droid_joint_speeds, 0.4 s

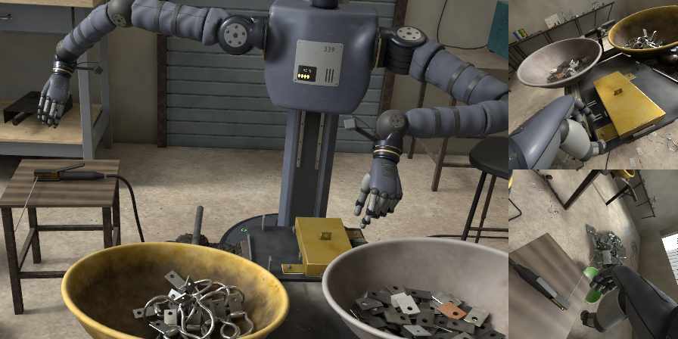R joints 9 99 -130 52 71 73 21, 18 -805 634, -2 -32 -95, 95 29 -12, 45, tips 15 17 124, 21 77 125, 4 77 125, -12 78 122, -28 79 109. L joints 68 54 -88 127 31 -70 100, 489 140 674, 8 -29 -95, -98 -21 -1, 25, tips 15 -19 124, 15 -74 125, 7 -44 74, -10 -39 64, -21 -39 58. Torso joints 465. Base. Camera 1660 26 1296, -90 -10 -42, -14 99 6

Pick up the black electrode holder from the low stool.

[0.00, 0.00, 0.00, 0.00, 0.00, 0.00, 0.00, 0.53, 0.000, 0.000, 0.000, 0.000, 0.000, 0.000, 0.000, 0.000, 0.000, 0.000, 0.000, 0.000, 0.000, 0.000, 0.000, 0.34, 0.11, 0.22, 0.22, 0.36, -0.07, -0.28, 0.75, 0.000, 0.000, 0.000, 0.000, 0.003, 0.000, 0.000, 0.000, 0.000, 0.000, -0.002, 0.004, -0.001, 0.001, 0.002, 0.001, 0.000, 0.000, 0.000]
